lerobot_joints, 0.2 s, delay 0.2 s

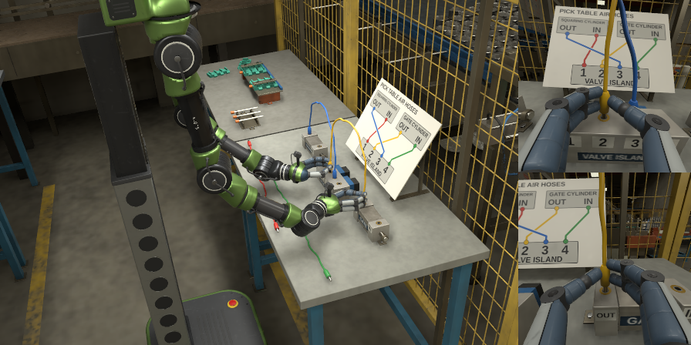R joints 11 0 54 114 -57 -45, 598 -207 954, 100 -1 1, -1 -100 7, 6, tips 0 -12 143, 12 11 146, -12 12 146. L joints -26 1 53 157 -38 -74, 569 17 952, 100 -1 1, -1 -100 -4, 6, tips 0 12 143, 12 -11 146, -12 -12 146. Torso joints 818. Base. Camera -26 -1524 2003, 18 82 -54, 96 -26 -9
{"right_j1.pos": 10.5, "right_j2.pos": 0.4, "right_j3.pos": 54.4, "right_j4.pos": 114.0, "right_j5.pos": -56.9, "right_j6.pos": -45.1, "right_grip.pos": 5, "right_thumb_x.pos": 0.0, "right_thumb_y.pos": -11.6, "right_thumb_z.pos": 142.8, "right_index_x.pos": 11.5, "right_index_y.pos": 11.0, "right_index_z.pos": 145.6, "right_middle_x.pos": -11.5, "right_middle_y.pos": 12.1, "right_middle_z.pos": 145.6, "left_j1.pos": -26.3, "left_j2.pos": 0.8, "left_j3.pos": 52.7, "left_j4.pos": 156.8, "left_j5.pos": -38.2, "left_j6.pos": -73.6, "left_grip.pos": 5, "left_thumb_x.pos": 0.0, "left_thumb_y.pos": 12.2, "left_thumb_z.pos": 142.5, "left_index_x.pos": 11.5, "left_index_y.pos": -11.0, "left_index_z.pos": 145.9, "left_middle_x.pos": -11.5, "left_middle_y.pos": -11.8, "left_middle_z.pos": 145.8, "t1.pos": 817.6, "forward.pos": 0.0, "left.pos": 0.0, "turn_left.pos": 0.0}

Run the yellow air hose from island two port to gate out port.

{"right_j1.pos": 10.5, "right_j2.pos": 1.1, "right_j3.pos": 52.8, "right_j4.pos": 114.4, "right_j5.pos": -57.1, "right_j6.pos": -45.9, "right_grip.pos": 0, "right_thumb_x.pos": 0.0, "right_thumb_y.pos": 16.9, "right_thumb_z.pos": 125.9, "right_index_x.pos": 11.5, "right_index_y.pos": -12.3, "right_index_z.pos": 133.5, "right_middle_x.pos": -11.5, "right_middle_y.pos": -12.9, "right_middle_z.pos": 132.9, "left_j1.pos": -26.3, "left_j2.pos": 1.5, "left_j3.pos": 51.0, "left_j4.pos": 157.1, "left_j5.pos": -38.9, "left_j6.pos": -74.0, "left_grip.pos": 0, "left_thumb_x.pos": 0.0, "left_thumb_y.pos": -15.2, "left_thumb_z.pos": 126.8, "left_index_x.pos": 11.5, "left_index_y.pos": 12.8, "left_index_z.pos": 133.3, "left_middle_x.pos": -11.5, "left_middle_y.pos": 11.8, "left_middle_z.pos": 133.5, "t1.pos": 817.2, "forward.pos": 0.1, "left.pos": 0.0, "turn_left.pos": 0.0}
